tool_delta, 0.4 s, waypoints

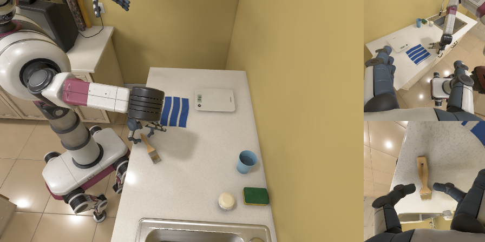R -178 902 580, 24 93 -27, 85 -7 51, 33, tips 0 -26 129, 23 103 129, 0 25 131, -23 103 129. L -312 477 1005, 56 50 -66, -75 -3 -66, 126, tips 0 76 145, 23 -74 147, 0 -74 147, -23 -74 147. Camera 1834, 0 79 61, 100 0 0

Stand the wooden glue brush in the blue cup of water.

R510500519499500500499t500500500i500500500m500500501r500500500 L500500500
